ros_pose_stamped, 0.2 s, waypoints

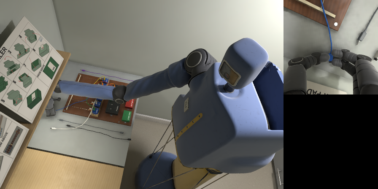R 954 -364 12, -1 0 -100, -12 99 0, 4, tips 0 -14 159, 15 11 161, -15 14 161. Base. Camera 511 478 1557, -13 -54 -83, -99 5 12
pose: {position: {x: 0.9543, y: -0.3641, z: 0.0115}, orientation: {x: 0.061, y: -0.998, z: -0.001, w: 0.003}}
gripper: {position: 0.0040}
thumb: {thumb_x: 0.0000, thumb_y: -0.0143, thumb_z: 0.1586}
index: {index_x: 0.0152, index_y: 0.0109, index_z: 0.1605}
middle: {middle_x: -0.0152, middle_y: 0.0136, middle_z: 0.1609}
base: {forward: 0.0000, left: 0.0000, turn_left: 0.000}

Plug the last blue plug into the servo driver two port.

pose: {position: {x: 0.9562, y: -0.3645, z: 0.0065}, orientation: {x: 0.056, y: -0.998, z: -0.003, w: 0.001}}
gripper: {position: 0.0000}
thumb: {thumb_x: 0.0000, thumb_y: -0.0072, thumb_z: 0.1545}
index: {index_x: 0.0152, index_y: 0.0069, index_z: 0.1584}
middle: {middle_x: -0.0152, middle_y: 0.0049, middle_z: 0.1566}
